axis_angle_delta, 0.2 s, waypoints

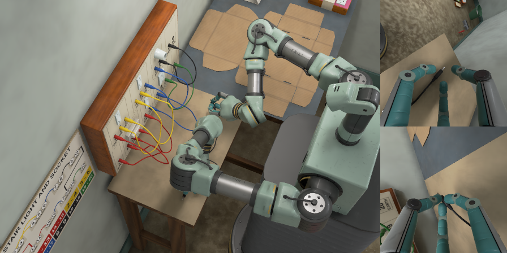R 485 -182 63, 72 -29 -63, -29 70 -65, 7, tips 0 -13 147, 11 4 144, -10 3 144. L 436 165 44, 0 72 -70, 0 70 72, 36, tips 0 26 147, 23 -13 147, -22 -13 147. Base. Camera 155 766 1660, 20 -45 -87, -91 -41 0

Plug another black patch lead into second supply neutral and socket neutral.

right position: -0.1 0.1 0.0; gripper: 0.0; thumb: 0.0 0.0 0.0; index: -1.0 -0.1 -0.5; middle: 1.0 -0.1 -0.5
left position: 0.0 0.0 0.0; gripper: 3.6; thumb: 0.0 0.0 0.0; index: 0.0 0.0 0.0
base: 0.0 0.0 0.0
